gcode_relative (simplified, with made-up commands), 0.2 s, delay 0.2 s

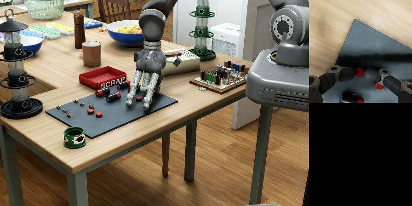R 520 -37 774, 0 4 -100, 0 100 4, 16, tips 0 -22 157, 30 124 158, 0 17 159, -30 124 158. Base. Camera -20 1280 1403, 34 -84 -42, -93 -37 1

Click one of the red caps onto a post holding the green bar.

G91 G1 X-3.4 Y-6.1 Z19.5 A0.0 B0.0 C-1.0 S0.0
M100 (thumb) 0.0 1.8 -0.6
M100 (index) 0.0 -5.4 4.2
M100 (middle) 0.0 -1.7 -0.2
M100 (ring) 0.0 -5.4 4.1
